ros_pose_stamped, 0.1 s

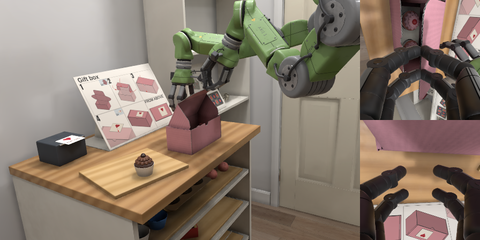R 615 -26 118, 4 14 -99, -10 98 14, 34, tips 18 -25 147, 18 25 147, -18 25 146, -18 -25 147. L 451 29 223, 51 1 -86, 86 1 51, 0, tips 19 6 146, 18 -5 146, -18 -3 145, -18 5 145. Base. Camera -92 948 414, 57 -77 -28, -81 -58 -6
right_pose: {position: {x: 0.6145, y: -0.0262, z: 0.1177}, orientation: {x: -0.051, y: 0.996, z: 0.071, w: 0.023}}
right_gripper: {position: 0.0345}
right_thumb: {thumb_x: 0.0184, thumb_y: -0.0252, thumb_z: 0.1470}
right_index: {index_x: 0.0184, index_y: 0.0253, index_z: 0.1466}
right_middle: {middle_x: -0.0184, middle_y: 0.0252, middle_z: 0.1464}
right_ring: {ring_x: -0.0184, ring_y: -0.0253, ring_z: 0.1466}
left_pose: {position: {x: 0.4506, y: 0.0286, z: 0.2230}, orientation: {x: 0.677, y: 0.687, z: 0.187, w: 0.184}}
left_gripper: {position: 0.0000}
left_thumb: {thumb_x: 0.0188, thumb_y: 0.0062, thumb_z: 0.1463}
left_index: {index_x: 0.0184, index_y: -0.0053, index_z: 0.1465}
left_middle: {middle_x: -0.0184, middle_y: -0.0026, middle_z: 0.1451}
left_ring: {ring_x: -0.0184, ring_y: 0.0055, ring_z: 0.1453}
base: {forward: 0.0000, left: 0.0000, turn_left: 0.000}

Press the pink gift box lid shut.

right_pose: {position: {x: 0.6054, y: 0.0150, z: 0.1090}, orientation: {x: -0.059, y: 0.994, z: 0.090, w: 0.019}}
right_gripper: {position: 0.0343}
right_index: {index_x: 0.0184, index_y: 0.0251, index_z: 0.1466}
right_middle: {middle_x: -0.0184, middle_y: 0.0253, middle_z: 0.1463}
right_ring: {ring_x: -0.0184, ring_y: -0.0259, ring_z: 0.1466}
left_pose: {position: {x: 0.4512, y: 0.0289, z: 0.2223}, orientation: {x: 0.678, y: 0.687, z: 0.187, w: 0.183}}
left_thumb: {thumb_x: 0.0187, thumb_y: 0.0005, thumb_z: 0.1435}
left_index: {index_x: 0.0184, index_y: 0.0025, index_z: 0.1431}
left_middle: {middle_x: -0.0184, middle_y: 0.0019, middle_z: 0.1432}
left_ring: {ring_x: -0.0184, ring_y: 0.0001, ring_z: 0.1426}
base: {forward: -0.0001, left: 0.0000, turn_left: 0.000}
